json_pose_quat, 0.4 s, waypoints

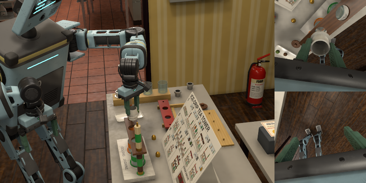R 420 -270 317, 0 0 -100, -10 -100 0, 110. L 499 157 247, 0 0 -100, -18 -98 0, 42. Base. Camera 1336 -854 1055, -55 69 -48, 80 60 -6
{"right": {"position": [0.420, -0.270, 0.317], "rotation": [0.000, 0.999, -0.048, 0.000], "gripper": 0.110}, "left": {"position": [0.499, 0.157, 0.247], "rotation": [0.001, 0.996, -0.088, -0.002], "gripper": 0.042}, "base": [0.000, 0.000, 0.000]}

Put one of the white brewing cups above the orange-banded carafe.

{"right": {"position": [0.419, -0.270, 0.317]}, "left": {"position": [0.497, 0.157, 0.231], "gripper": 0.036}}
